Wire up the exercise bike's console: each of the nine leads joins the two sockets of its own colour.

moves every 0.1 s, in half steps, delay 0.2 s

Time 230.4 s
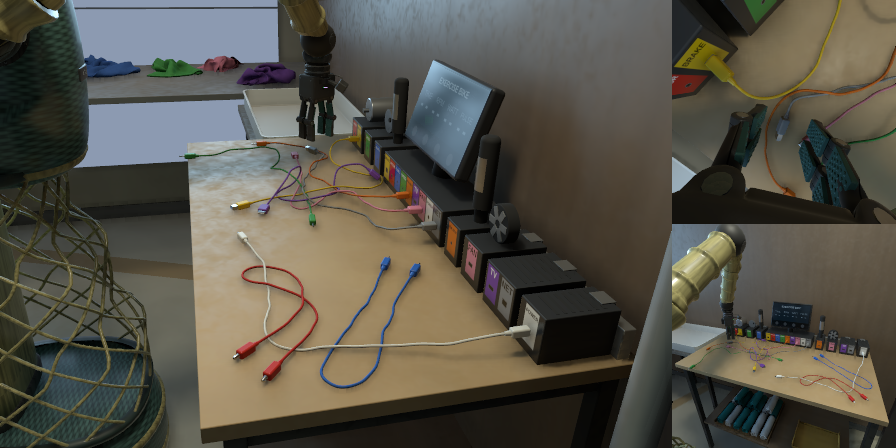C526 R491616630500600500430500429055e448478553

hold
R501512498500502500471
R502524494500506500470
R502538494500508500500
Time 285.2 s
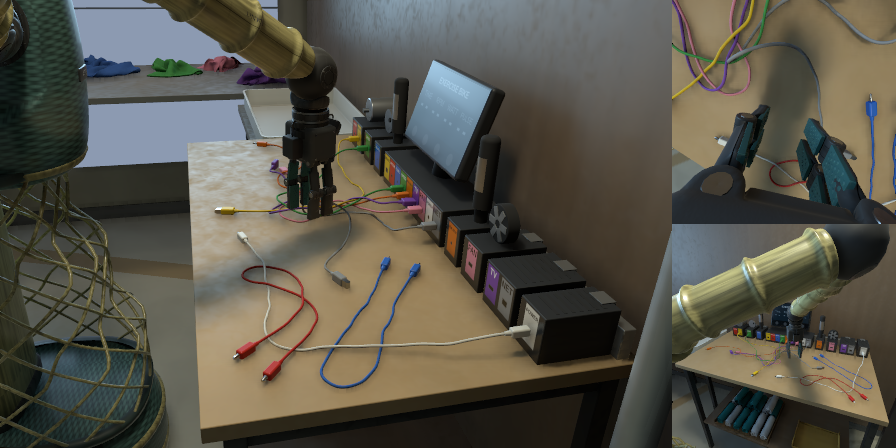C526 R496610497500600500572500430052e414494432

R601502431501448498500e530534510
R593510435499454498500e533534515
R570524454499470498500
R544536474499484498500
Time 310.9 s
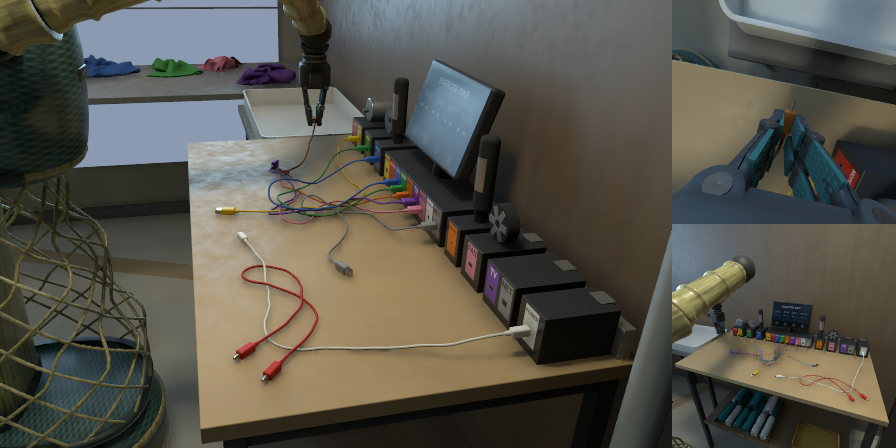C526 R490610656500600501600500497012e458499552

R518424463498586499500e473430476
R523444434499574502500
R526464408499556502500
R528482392500538500500e491462421
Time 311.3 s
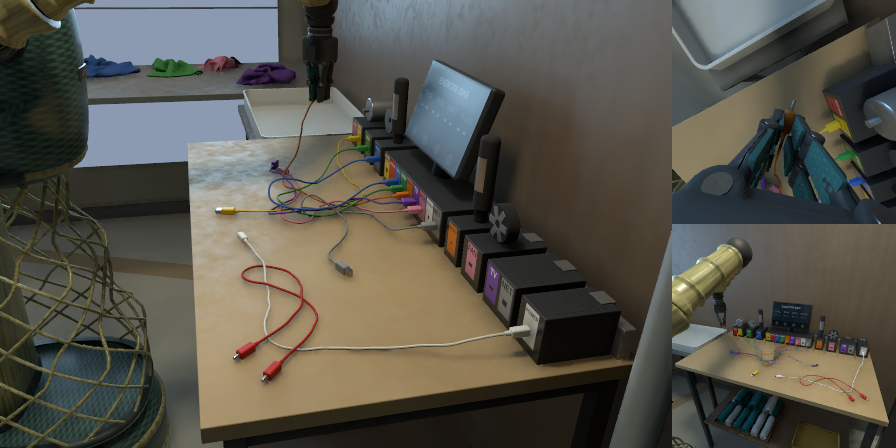C526 R493593649501600500578499438012e452484547

R527496389500524500500e497478417
R527504389500518500500e497486417
R527506389498516501500e494488418
R525506389498516501500e494490420
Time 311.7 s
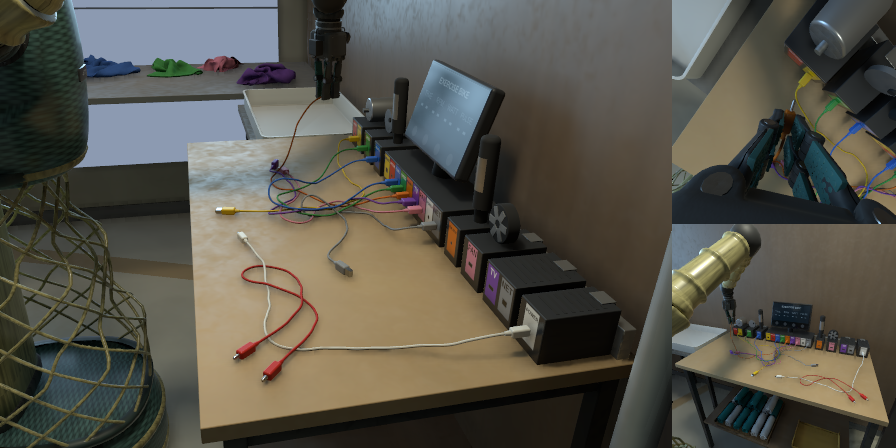C526 R499590626500600501559500419012e451478528

R527504389498516499500e491492421
R527504389498516499500e487492422
R527504389500516500500e487496424
R527506389500516500500e485498424
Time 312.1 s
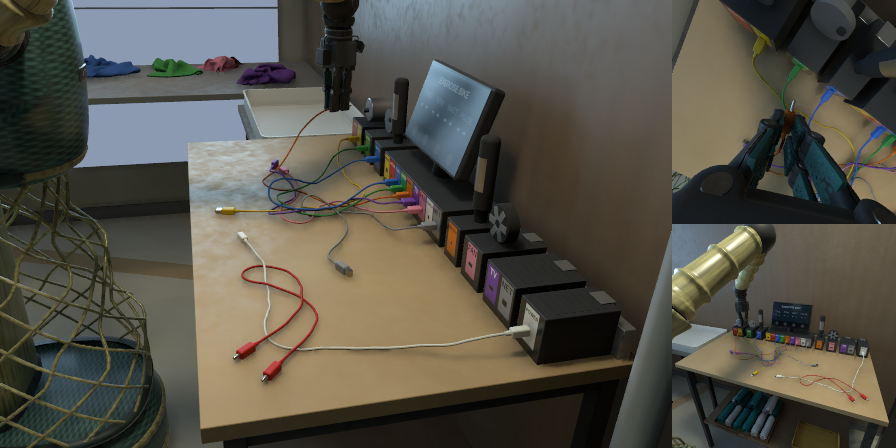C526 R505591602500600500549500413012e449476511

R527504389498518499500e484500426
R527504389498518499500e482502427
R527504389498516499500e481502431
R527504389500516500500e480504433
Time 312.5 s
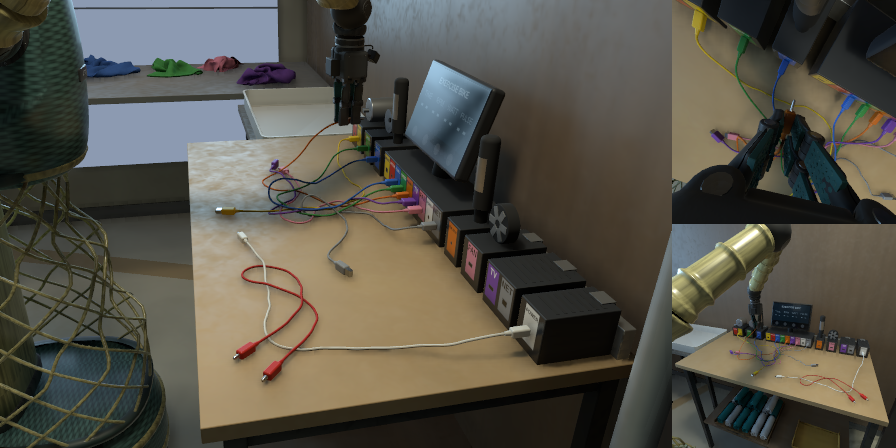C526 R510593578500600500537500407012e445476494

R527504389500516500500e478506432
R525504387498516499500e480510435
R527504387498516499500e479512439
R527506389498516499500e478514441
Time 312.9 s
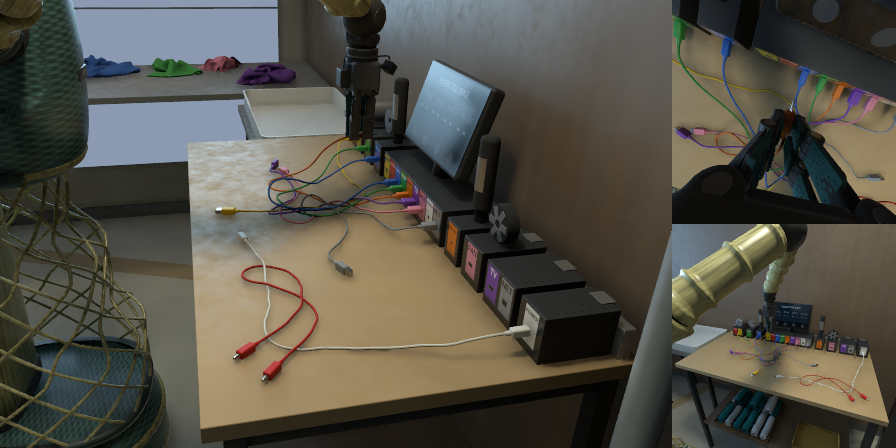C526 R516594553500600501526501403012e440478479

R527508389498516501500e480516443
R531512390500512500500e483522446
R535520389e486528449
R539530388498500499500e493538455
